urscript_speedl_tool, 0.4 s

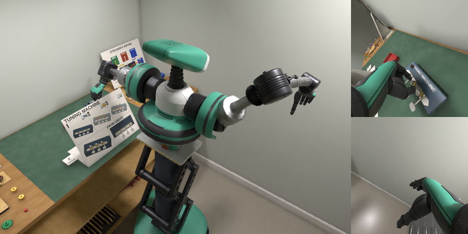R 621 674 956, 0 100 0, 60 0 80, 96, tips 15 -12 123, 21 106 124, 4 106 125, -13 107 122, -28 104 102. L -523 1035 1470, 0 100 -1, 76 0 64, 8, tips 15 -31 124, 15 -64 126, 7 -43 68, -10 -41 61, -22 -39 56. Base. Camera 1092, 3 62 78, 100 -5 0

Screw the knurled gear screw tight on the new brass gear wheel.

speedl(in_tool([0.000, 0.000, 0.000, 0.00, 0.00, 0.00]), a=5) # right
rq_move(0) # right
set_thumb([0.000, 0.000, 0.000]) # right
set_index([0.000, 0.000, 0.000]) # right
set_middle([0.000, 0.000, 0.000]) # right
set_ring([0.000, 0.000, 0.000]) # right
set_little([0.000, 0.000, 0.000]) # right
speedl(in_tool([-0.002, 0.002, -0.001, 0.00, 0.00, 0.00]), a=5) # left
rq_move(235) # left
set_thumb([0.000, 0.000, 0.000]) # left
set_index([0.000, 0.000, 0.000]) # left
set_middle([-0.002, 0.002, 0.008]) # left
set_ring([0.000, 0.000, 0.006]) # left
set_little([0.000, -0.001, 0.003]) # left
set_base([0.000, 0.000, 0.000])
